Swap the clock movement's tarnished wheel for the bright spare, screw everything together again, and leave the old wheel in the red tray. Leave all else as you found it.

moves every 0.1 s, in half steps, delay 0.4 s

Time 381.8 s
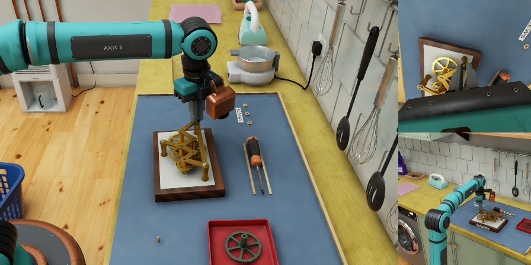C537 R500651462501600500588499547010

R498496500500646500500
R498496501500640500508
R497496500500600500500
R498496499502556501500
R498498499
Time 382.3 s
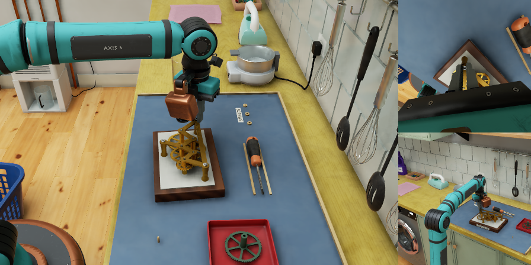C537 R499651462500600500579500439010

R498498499500496500500
R498498499500452500500
R498498499500408500500
R498498499500372500500
R498498499500358500500
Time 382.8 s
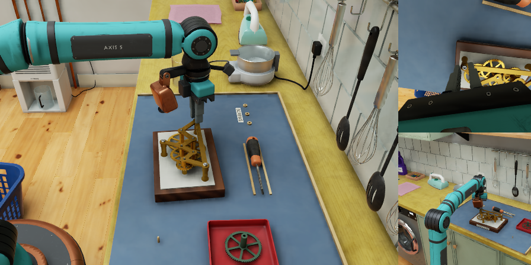C537 R499651462500600500545500411018

R497498500500354500500
R497496499500352500500
R498498499500352500500
R498496498500352498500
R498498498500354498500
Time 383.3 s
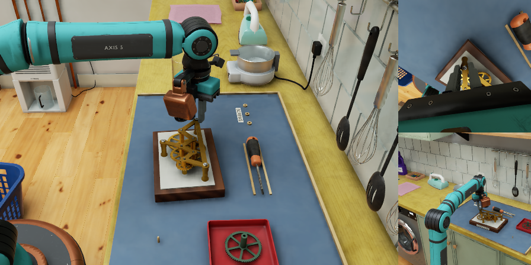C537 R499651462500600500596500471018

R498498499501354498500
R498498499500354500500
R497498500500354500500
R497496500500354500500
R497496499502354499500
